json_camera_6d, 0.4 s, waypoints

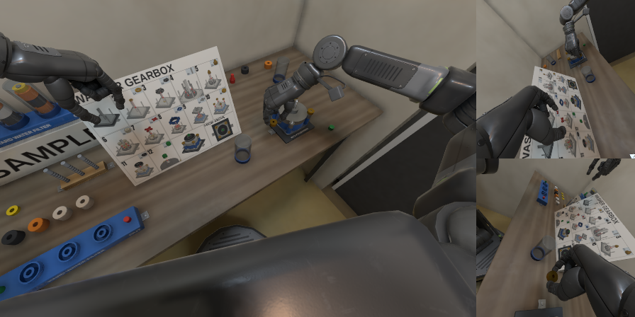R 112 -118 567, -1 50 87, -99 14 -9, 10, tips 15 29 124, 15 63 126, 6 44 66, -10 41 59, -22 41 54. L -263 -96 358, 0 49 87, -67 65 -37, 21, tips 15 -21 125, 15 -72 126, 6 -43 74, -10 -40 66, -21 -39 60. Base. Head -12 59. Camera 568, 1 -49 -87
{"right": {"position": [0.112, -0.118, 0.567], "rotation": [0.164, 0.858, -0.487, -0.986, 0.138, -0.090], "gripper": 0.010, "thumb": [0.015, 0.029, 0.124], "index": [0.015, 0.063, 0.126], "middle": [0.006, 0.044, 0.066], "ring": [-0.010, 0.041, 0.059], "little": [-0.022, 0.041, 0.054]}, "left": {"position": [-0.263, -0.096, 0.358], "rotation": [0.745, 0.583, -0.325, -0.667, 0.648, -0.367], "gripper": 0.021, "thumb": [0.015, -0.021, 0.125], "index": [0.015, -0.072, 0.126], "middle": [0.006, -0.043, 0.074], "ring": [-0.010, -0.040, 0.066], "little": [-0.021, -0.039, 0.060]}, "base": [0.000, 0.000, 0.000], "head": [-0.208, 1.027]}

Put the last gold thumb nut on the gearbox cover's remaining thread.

{"right": {"position": [0.189, -0.147, 0.605], "rotation": [0.316, 0.823, -0.471, -0.949, 0.272, -0.161], "gripper": 0.000, "thumb": [0.015, 0.035, 0.123], "index": [0.016, 0.057, 0.124], "middle": [0.006, 0.044, 0.066], "ring": [-0.011, 0.041, 0.059], "little": [-0.021, 0.040, 0.054]}, "left": {"position": [-0.263, -0.096, 0.358], "rotation": [0.745, 0.582, -0.325, -0.667, 0.648, -0.367], "gripper": 0.021, "thumb": [0.015, -0.021, 0.125], "index": [0.015, -0.072, 0.126], "middle": [0.006, -0.043, 0.074], "ring": [-0.010, -0.040, 0.066], "little": [-0.021, -0.039, 0.060]}, "base": [0.000, 0.000, 0.000], "head": [-0.208, 1.027]}
